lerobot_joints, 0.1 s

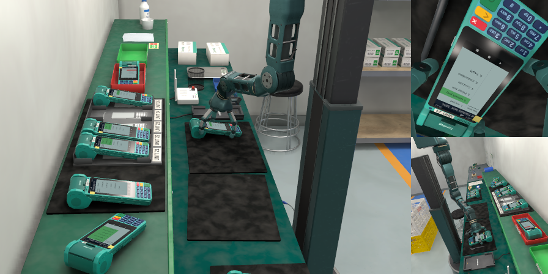R joints 61 -6 83 -15 -39 -142, 244 -285 37, 17 1 -99, -6 100 0, 125, tips 0 -71 152, 62 36 152, -61 35 152. Torso joints 813. Base. Camera 459 1531 906, -9 -89 -44, -100 8 3
{"j1.pos": 60.8, "j2.pos": -5.9, "j3.pos": 83.5, "j4.pos": -15.4, "j5.pos": -38.5, "j6.pos": -141.7, "grip.pos": 85, "thumb_x.pos": 0.0, "thumb_y.pos": -70.6, "thumb_z.pos": 152.5, "index_x.pos": 61.9, "index_y.pos": 35.7, "index_z.pos": 152.0, "middle_x.pos": -60.9, "middle_y.pos": 35.2, "middle_z.pos": 152.5, "t1.pos": 813.3, "forward.pos": 0.0, "left.pos": 0.0, "turn_left.pos": 0.0}

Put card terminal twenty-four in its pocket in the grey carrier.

{"j1.pos": 60.8, "j2.pos": -5.8, "j3.pos": 83.0, "j4.pos": -15.5, "j5.pos": -38.2, "j6.pos": -141.6, "grip.pos": 84, "thumb_x.pos": 0.0, "thumb_y.pos": -70.6, "thumb_z.pos": 153.2, "index_x.pos": 61.8, "index_y.pos": 35.2, "index_z.pos": 152.0, "middle_x.pos": -60.8, "middle_y.pos": 34.8, "middle_z.pos": 152.5, "t1.pos": 813.3, "forward.pos": 0.2, "left.pos": 0.0, "turn_left.pos": 0.0}
